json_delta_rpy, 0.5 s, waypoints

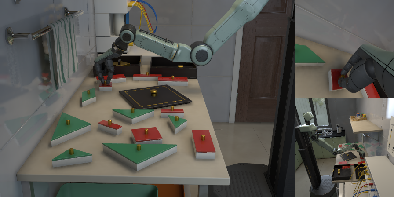R 796 61 846, 0 1 -100, 93 -37 0, 1, tips 19 39 148, 22 66 150, 8 53 86, -13 49 76. Base. Camera 415 1610 1332, 10 -93 -34, -99 -11 0

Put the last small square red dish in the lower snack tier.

{"arm": {"position": {"x": -11.8, "y": -9.1, "z": 38.4}, "rotation": {"roll": 0.0, "pitch": 0.0, "yaw": -0.3}, "grip": 0.00, "thumb": {"thumb_x": 0.9, "thumb_y": 8.4, "thumb_z": -2.1}, "index": {"index_x": 1.0, "index_y": -8.1, "index_z": -2.0}, "middle": {"middle_x": 0.0, "middle_y": 0.1, "middle_z": -6.7}, "ring": {"ring_x": 0.0, "ring_y": 1.1, "ring_z": -4.9}}}
